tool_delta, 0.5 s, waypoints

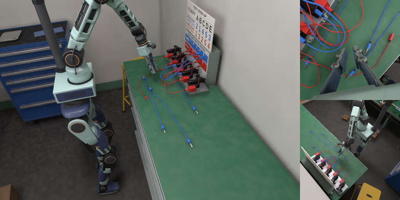R -20 795 1269, 31 94 -13, -42 1 -91, 20. Base. Camera 1772, -4 64 77, 100 6 0

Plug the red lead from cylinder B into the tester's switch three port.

R486663548475500563500
